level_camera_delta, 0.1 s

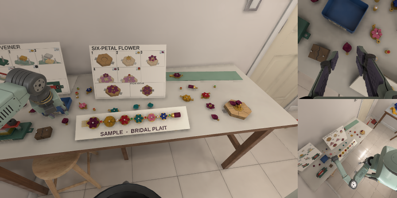R -413 474 390, -21 94 28, 80 0 60, 43. Base. Camera 568, 0 70 71, 100 0 0

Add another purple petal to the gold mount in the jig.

R488531515500500500500 B500500500
